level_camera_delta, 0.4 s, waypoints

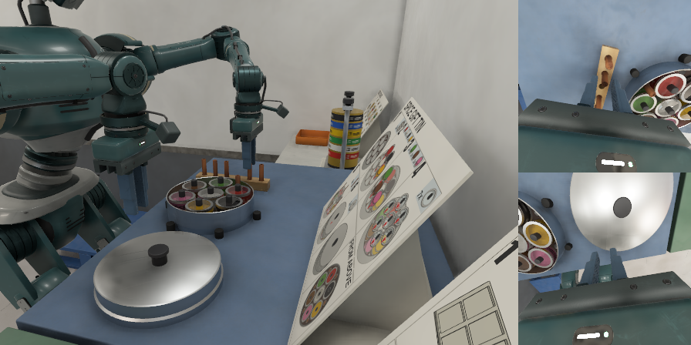R -204 254 513, -1 100 0, -25 0 -97, 20. L -25 294 834, 1 100 0, -27 0 -96, 25. Base. Camera 365, 0 36 93, 100 0 0

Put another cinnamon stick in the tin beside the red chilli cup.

R499500499500501499500 L500504500500500500475 B500500500
